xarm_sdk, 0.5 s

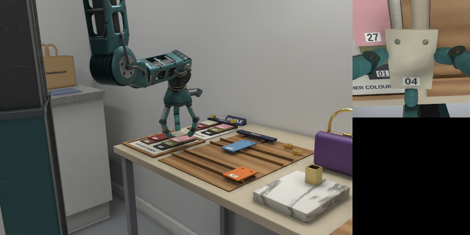R 312 238 865, 0 -1 -100, -18 -98 1, 60, tips 0 -39 152, 34 19 152, -32 18 152. Base. Camera 4 -830 1193, 26 93 -24, 96 -28 -4
arm.set_servo_cartesian([311.7, 238.0, 865.0, 179.6, -0.1, -10.5])
arm.set_gripper_position(343)
arm.move_thumb(0.0, -38.8, 152.3)
arm.move_index(33.7, 19.4, 152.2)
arm.move_middle(-31.9, 18.4, 151.8)
base.move(0.0, 0.0, 0.0)

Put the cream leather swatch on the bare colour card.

arm.set_servo_cartesian([304.5, 360.5, 854.8, 180.0, -0.3, -8.3])
arm.set_gripper_position(257)
arm.move_thumb(0.0, -32.1, 150.7)
arm.move_index(25.7, 13.4, 150.2)
arm.move_middle(-25.5, 14.7, 150.2)
base.move(0.1, 0.0, 0.0)
